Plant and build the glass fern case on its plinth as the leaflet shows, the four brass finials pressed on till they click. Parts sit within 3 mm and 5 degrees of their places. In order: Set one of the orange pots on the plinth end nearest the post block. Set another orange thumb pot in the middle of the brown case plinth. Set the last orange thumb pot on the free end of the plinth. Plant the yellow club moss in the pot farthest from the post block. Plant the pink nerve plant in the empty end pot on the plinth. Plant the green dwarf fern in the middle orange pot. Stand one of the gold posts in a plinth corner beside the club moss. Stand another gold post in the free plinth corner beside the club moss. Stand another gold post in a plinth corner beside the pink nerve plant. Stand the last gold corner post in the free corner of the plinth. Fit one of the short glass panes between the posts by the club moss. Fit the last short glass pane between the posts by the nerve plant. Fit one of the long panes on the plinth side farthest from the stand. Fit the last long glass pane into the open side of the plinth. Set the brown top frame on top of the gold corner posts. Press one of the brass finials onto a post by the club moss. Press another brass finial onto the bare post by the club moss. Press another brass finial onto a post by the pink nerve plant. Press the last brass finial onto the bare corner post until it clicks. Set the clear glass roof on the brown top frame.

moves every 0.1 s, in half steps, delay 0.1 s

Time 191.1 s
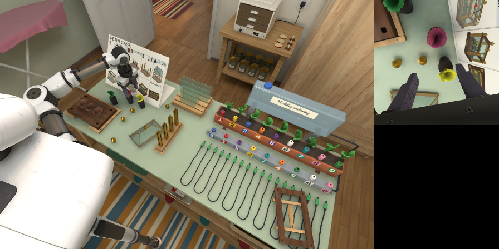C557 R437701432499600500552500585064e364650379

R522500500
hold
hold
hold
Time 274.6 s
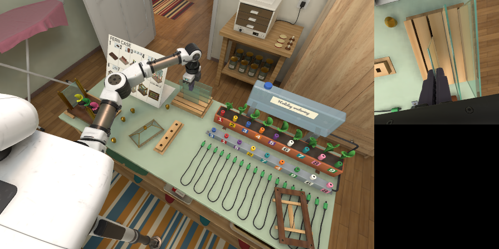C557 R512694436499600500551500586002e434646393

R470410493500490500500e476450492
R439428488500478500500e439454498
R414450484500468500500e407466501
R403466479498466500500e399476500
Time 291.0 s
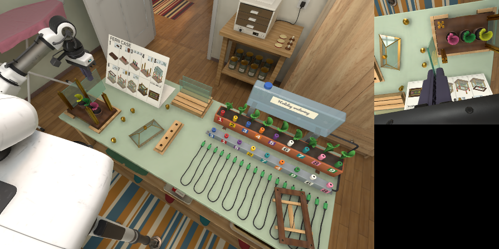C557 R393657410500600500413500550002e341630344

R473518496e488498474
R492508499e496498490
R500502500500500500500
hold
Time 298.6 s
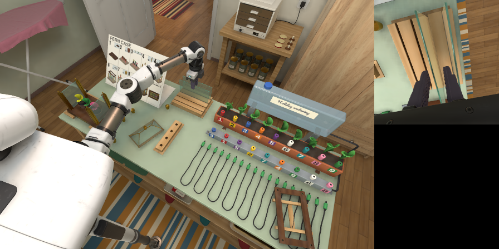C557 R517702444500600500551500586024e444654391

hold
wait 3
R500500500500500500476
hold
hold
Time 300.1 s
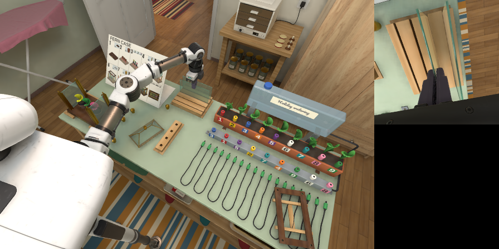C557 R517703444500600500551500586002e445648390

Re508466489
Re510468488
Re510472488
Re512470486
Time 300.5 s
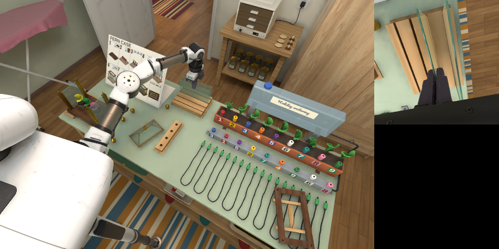C557 R517703444500600499551501586002e446641387

R500478500
R500448500e510470484
R496416499
R489396498
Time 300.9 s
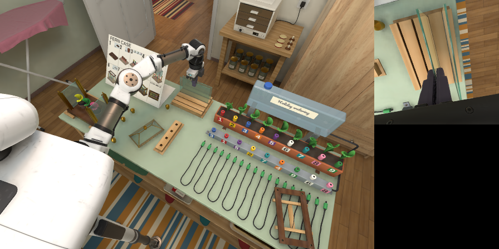C557 R517691443500600500551500586002e448634384

R483392497
R477392496
R475392494e501458480
R473394494e508462476
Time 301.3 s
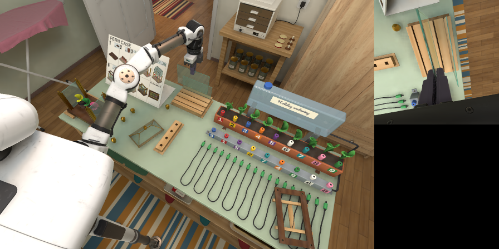C557 R512671443500600500551500586002e448626381

R475394494e517472477
R473396496e531486477
R477416496e535496478
R485450494
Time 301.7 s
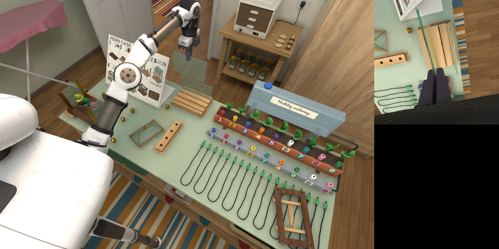C557 R507649442500600500551500586002e453622376

R489472498
R490478500
R489476498
R487476496e530512487
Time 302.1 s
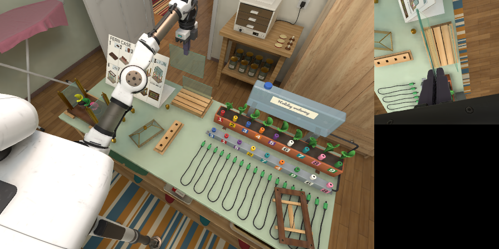C557 R504643441500600500551500586002e458623374

R493472493502502500500e520504489
R493474493e487480496
R481488497498498502500e460466504
R476502500e452472514
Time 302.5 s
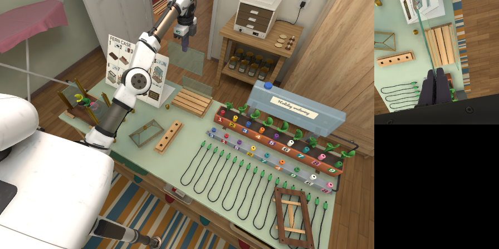C557 R502639440499600500551501586002e457621373

R482498501e452482514
R486490498e454488514
R483492497e454490516
R483494495500502498500e454496516
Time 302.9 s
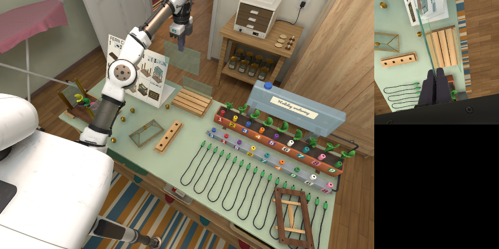C557 R498639440499600500551501586002e447618377

R483494497e460496513
R483496497500500500500e464496506
R481496495
R481496495
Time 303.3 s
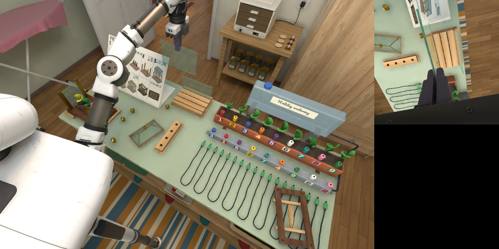C557 R495638439499600500551501586002e439616379

R483496497
R479500495
R450506490e417498513
R414510484e375502518
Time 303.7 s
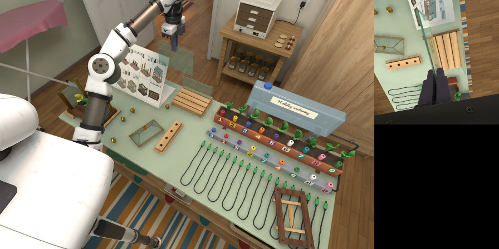C557 R486639437499600500551500586002e428615380

R393512479e363510516
R391512477
R395514476
R395514476
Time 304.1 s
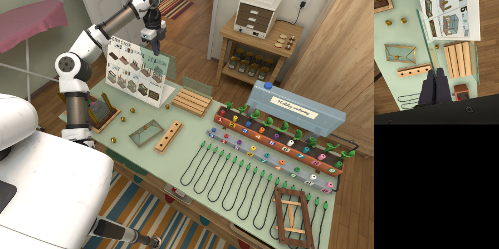C557 R467642433500600500551500586002e401616381

R393514479e394504471
R391516479e397504464
R393516477e403508461
R393514479e408514458
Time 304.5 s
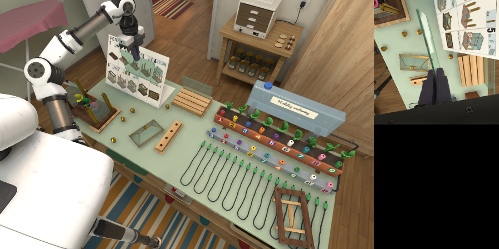C557 R441646428500600500551500586002e379618374

R393514479500502500500e414516455
R395514478e419516452
R395514478e425518451
R393514479e431520448
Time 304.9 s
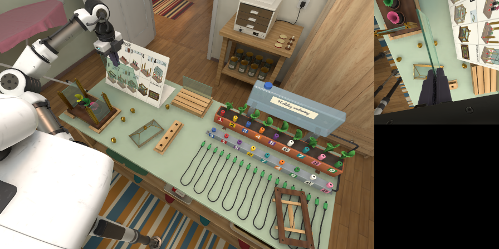C557 R421648424500600500552500585002e361621364

R393514479e434522446
R395514478e441512439
R397514478e445510436
R395514478e450516439
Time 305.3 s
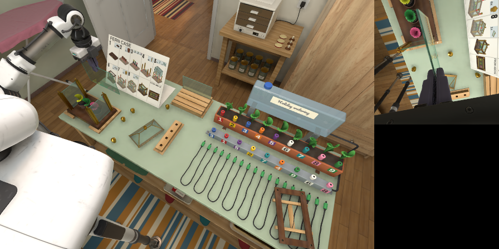C557 R399652419500600500552500585002e348625351

R395514478e454520443
R393516479e459524448
R395516478e461526448
R399518478e467524449
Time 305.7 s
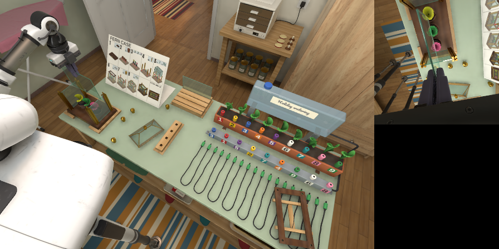C557 R376655414500600500552500585002e339630339

R416518481e479502447
R435518486e489490455
R462510492e494492475
Re499498492
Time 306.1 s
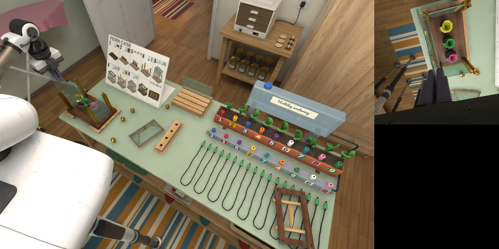C557 R362659411500600500552500585002e335630330

hold
hold
hold
hold
R500504500
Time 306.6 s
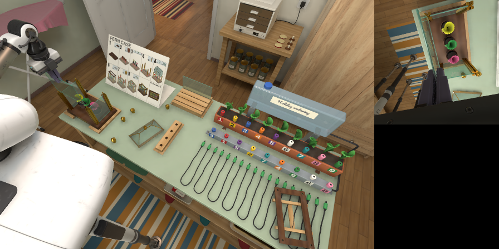C557 R362659411500600500552500585002e335630330

R500512500
R500520500
R500526500
R500528500
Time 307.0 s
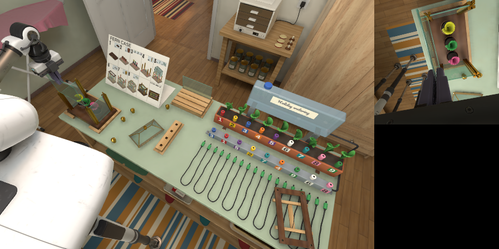C557 R362663411500600500552500585002e334632330

R500526500e495508495
R500516500
hold
hold
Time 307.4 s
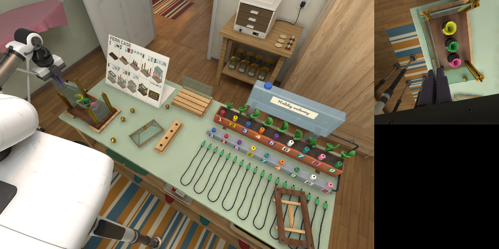C557 R362667411500600500552500585002e334634329

hold
R500516500
R500536500
R500556500
R500566500e489528494
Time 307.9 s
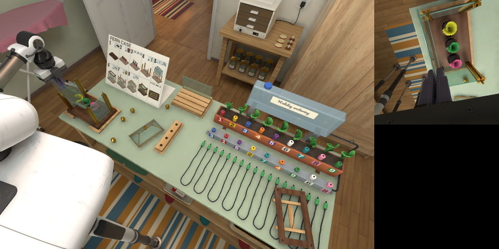C557 R362674411500600500552500585002e332638329

R500572500e489530494
R500570498e489534496
R500570498e489538496
R500568500e491534495
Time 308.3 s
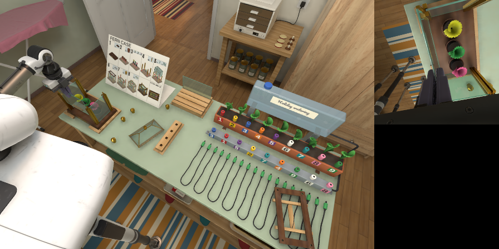C557 R362687411500600500552500585002e330645328

R500552500e496522501
R500534500
R500514500
hold
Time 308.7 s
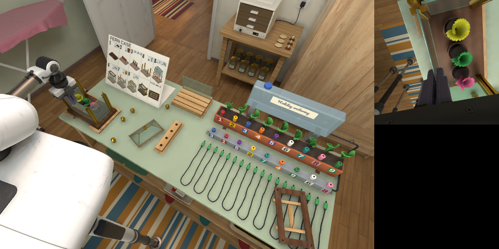C557 R362697411500600500552500585002e329649328

R500500500
hold
R500502500500500500522
hold
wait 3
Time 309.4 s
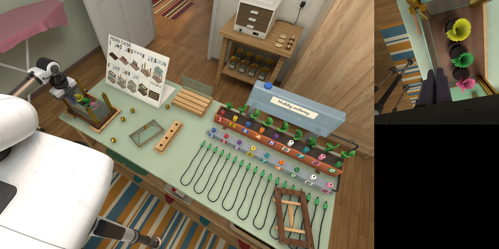C557 R362698411500600499552500585024e329649328

hold
R502494500
R507470503
R514442510500498500500
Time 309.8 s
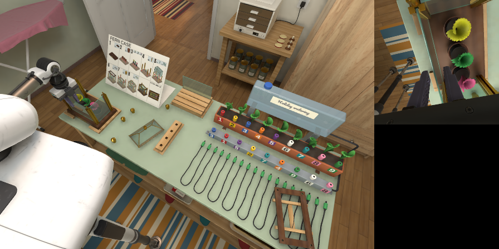C557 R362697411500600499552500585024e329648328

R534430521500494500500e519456531
R554434532500490500500
R572458543500488502500
R583482549500486500500
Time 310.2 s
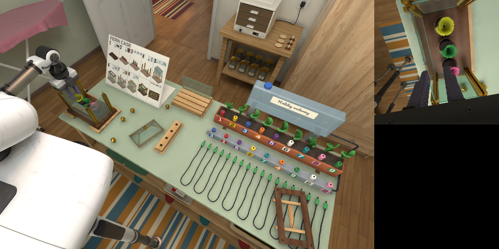C557 R371683416500600500548500588024e334640338

R590496552500484500500e540482574
R590500554500484500500e547482576
R588506553500486500500e548490573
R581516550500486500500e548500569
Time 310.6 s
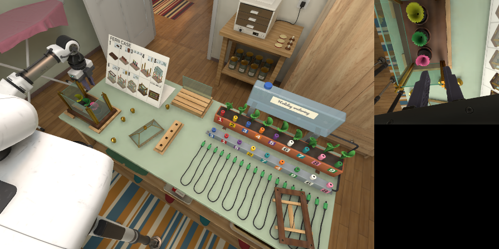C557 R390682428500600499538501593024e344637354

R563526538502488500500e535508551
R543532526502492500500e524510535
R522522513
hold
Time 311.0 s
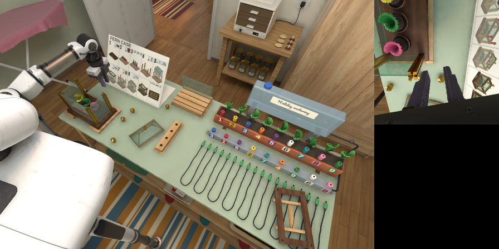C557 R402688435499600500531501595024e350639362

hold
R498500500
B500500499
B502499490
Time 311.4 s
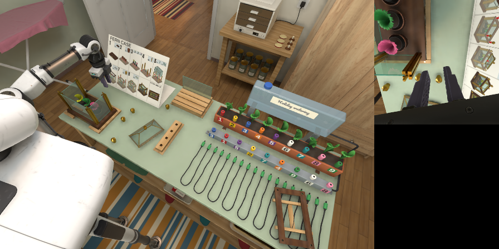C557 R402688435500600500531500595024e350639362

B505499473
B508499456
B510498445
B510498443
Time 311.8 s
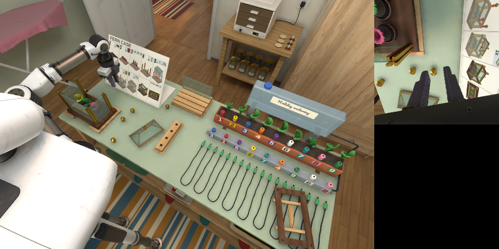C557 R420688436500600500539500592024e364639369

B509498448
B507499461
B504500480
hold
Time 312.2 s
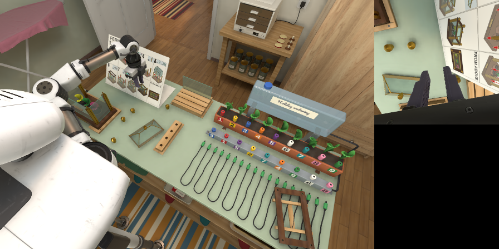C557 R448688434499600500552500586024e380639375

hold
hold
hold
R525486509
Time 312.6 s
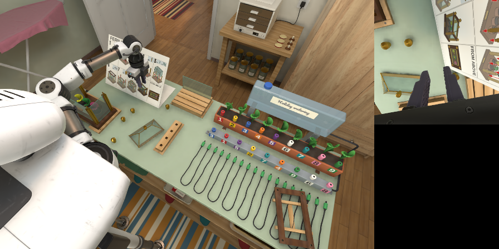C557 R447688434500600500551500586024e380639375

R550470516
R572458522
R580454526e576476533
R582450527e584472530
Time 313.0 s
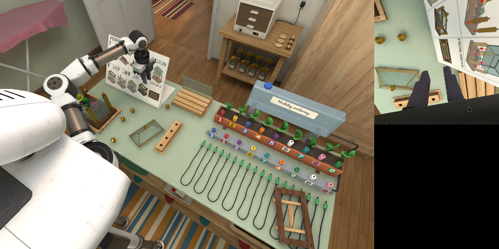C557 R461680439500600500552501586024e392635382

R583452529e590478530
R588462529e594486528
R590478530e597496525
R590504530e596508523
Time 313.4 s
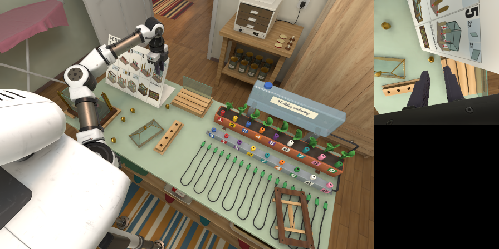C557 R477672444500600500551501586024e412632388

R588528531e593520522
R588542531e592526518
R586546530e594530513
R583548529e596532506
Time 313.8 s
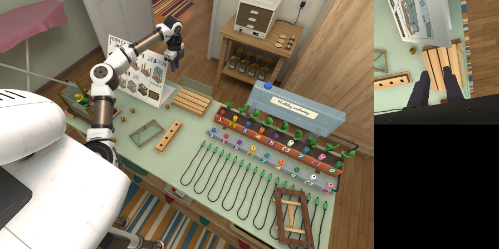C557 R496678451499600499551501586024e433637391

R580548526e598532501
R566540523
R549530519
R526516511
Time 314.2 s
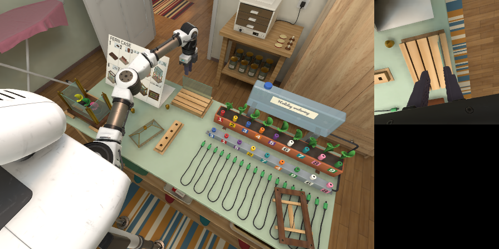C557 R511687456499600500551501586024e452643391

R510506504
hold
hold
hold
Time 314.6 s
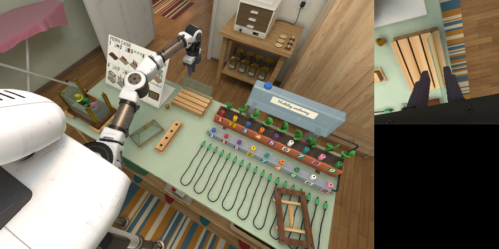C557 R513688457500600500551500586024e454644390

hold
hold
R498498501
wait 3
R524514486
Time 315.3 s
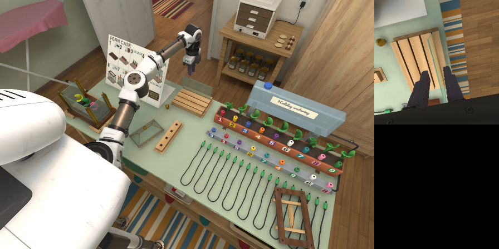C557 R513688457500600500551500586024e454644390

R545528473
R540538475
R521540487
R512540493
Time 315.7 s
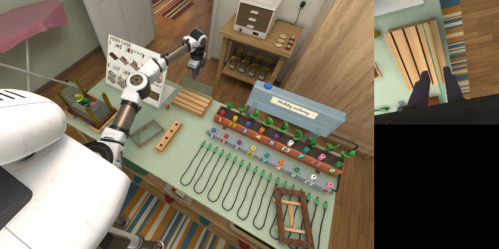C557 R520695452499600500552500586024e455648391

R510538494
R507536497e499510503
R502528499
R500516500
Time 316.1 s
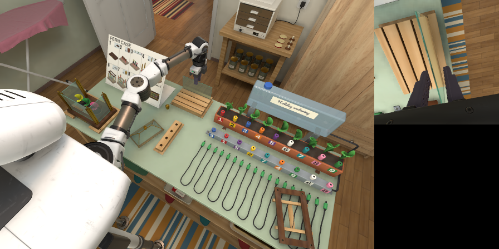C557 R522702452499600500551500586024e455650391

hold
R500500500
hold
R500498500500498500476
R500500500
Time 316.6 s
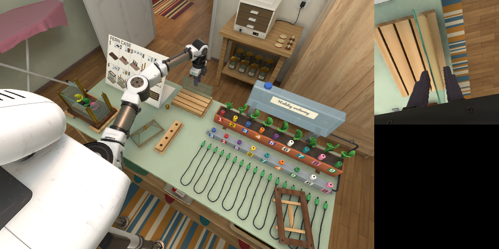C557 R522703452500600500551500586024e454651391

hold
hold
hold
hold
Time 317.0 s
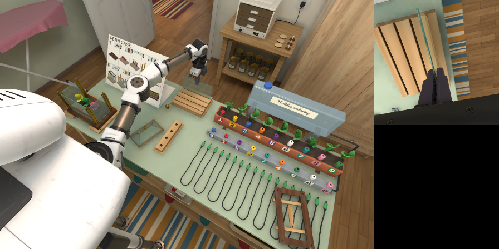C557 R522703452500600500551500586002e454651391

R500494500
R500468500
R500436500
R495410493
R485402485
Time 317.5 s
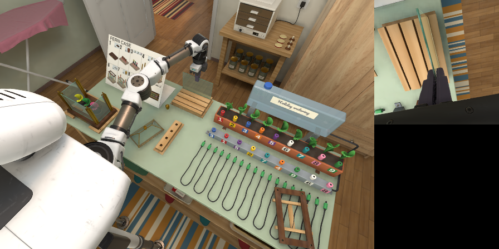C557 R521692451500600500551500586002e456646390

R466414464500502500500e442446500
R445434445e401448506
R431448433e385456504
R427456433e388464496
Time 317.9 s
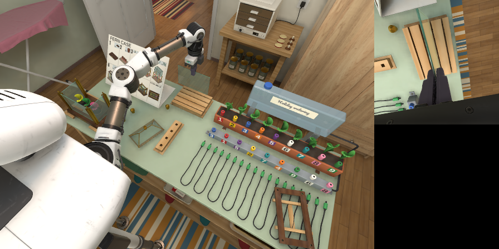C557 R511677441500600501551499586002e438635390

R423460434e394468490
R422462437e400472483
R417466439e402474478
R413474441e402480473
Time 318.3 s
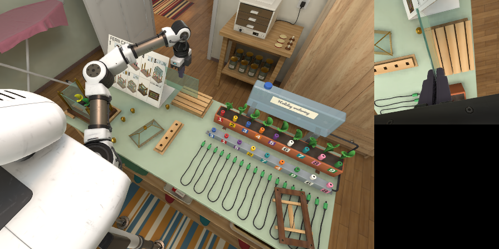C557 R492668426500600501551499586002e416629387

R408478445e403484469
R406482450e405490463
R402484456e407494458
R400486461e410498455
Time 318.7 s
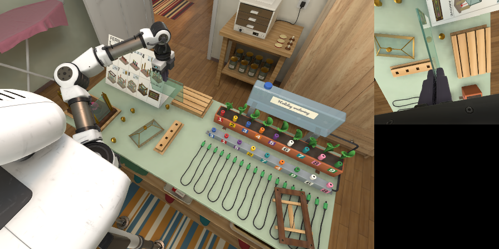C557 R475665417500600501551500586002e395626379

R398484468498502501500e413502451
R396484474e419506449
R394486483e422510448
R392486490e429512447
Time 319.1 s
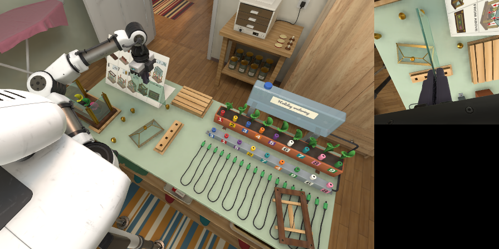C557 R453661411499600500552500585002e378627368

R393484497e436514449
R393484503e443516450
R394484511e453514454
R395486517e461512458
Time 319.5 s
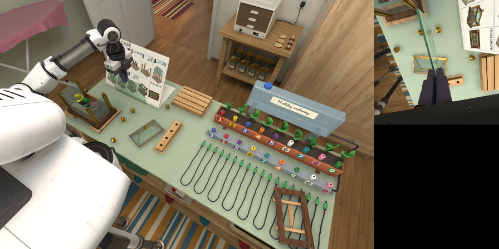C557 R430658412500600500552500585002e365631357

R397488523e468498455
R397490529e475488456
R400492535e483492468
R399496539e486504482
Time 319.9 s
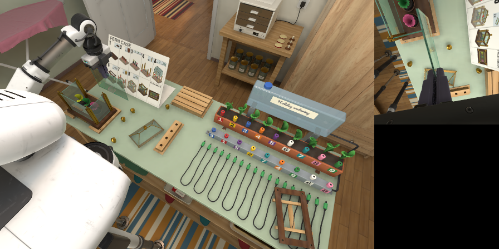C557 R406656419500600499552501585002e360630349

R402498545e493508494
R406498550e499508503
R409502553e505506511
R414508553e508510518
